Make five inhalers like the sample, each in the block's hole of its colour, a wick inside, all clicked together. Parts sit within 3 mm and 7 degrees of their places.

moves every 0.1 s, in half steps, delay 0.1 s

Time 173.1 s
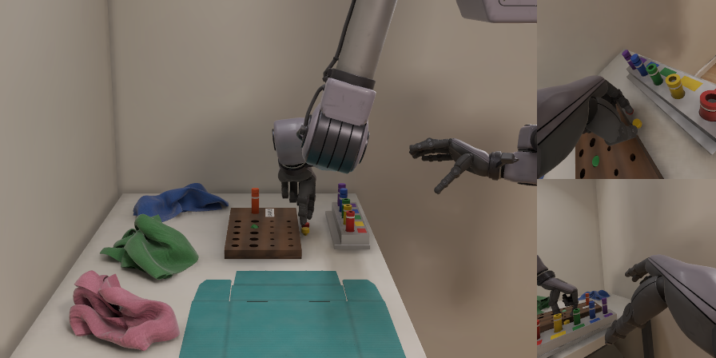C515 R589601655411544493464438570096t515488623i526605624m505606625r484606622l460602603e650556574 L519622634500600500482500402012t515473624i522435625m505457574r489460566l473463559e526558533

L500512500
L500512500
L500512500
L500512500
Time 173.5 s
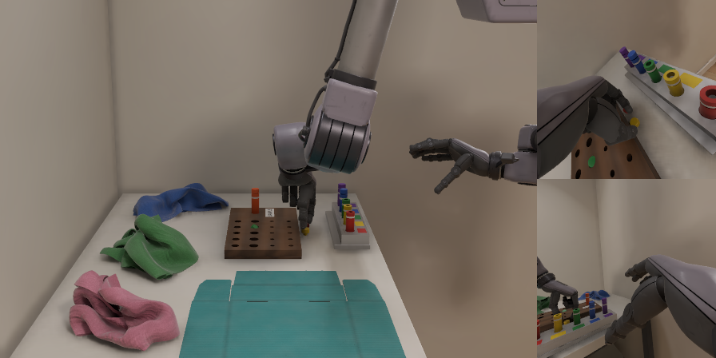C515 R589601655411544493464438570096t515488623i526605624m505606625r484606622l460602603e650556574 L519625634500600500482500402012t515473624i522435625m505457574r489460566l473463559e527559533

L500512500t500498500i500501500
L500512500t500495500i500504500
L500512500
L501510499t500496500i500504500
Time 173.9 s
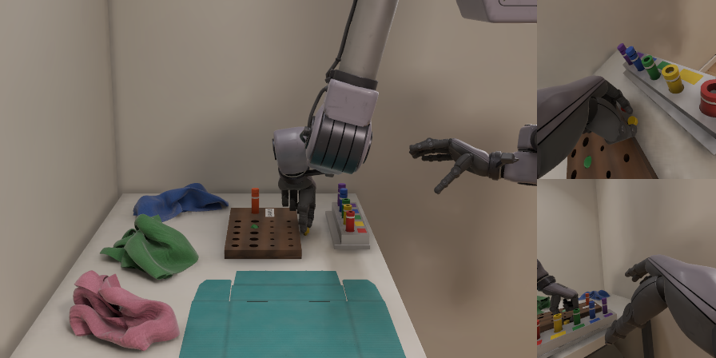C515 R589601655411544493464438570096t515488623i526605624m505606625r484606622l460602603e650556574 L519627634500600500482500402008t515470624i522437625m505457574r489460566l473463559e527559534

Lt500496500i500504500
L500502500t500501500i500501500
Lt501497499i500504499m500500499r500500499l500500499
Lt501493498i500506498m500500497r500500497l500500497
